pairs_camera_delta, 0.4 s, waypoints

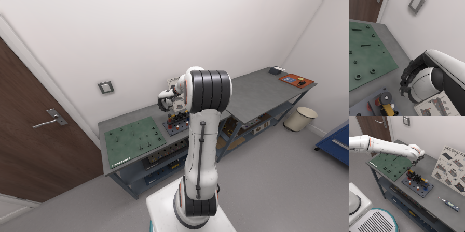R -68 -52 895, -4 69 72, -85 -40 34, 19, tips 21 48 176, 33 88 178, 9 88 178, -15 61 80, -32 60 72. Base. Head -28 45. Camera 745, 0 -71 -70

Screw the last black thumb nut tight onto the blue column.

position x=+91 y=-20 z=-5 rotation rx=+0.1 ry=-12.5 rz=-12.5 grip=-15 thumb thumb_x=+2 thumb_y=+14 thumb_z=-4 index index_x=-1 index_y=-8 index_z=-2 middle middle_x=-1 middle_y=-8 middle_z=-4 ring ring_x=+0 ring_y=+0 ring_z=+0 little little_x=+1 little_y=+0 little_z=+0 | base forward=+0 left=+0 turn_left=+0.0 | head pan=+0.1 tilt=+0.0
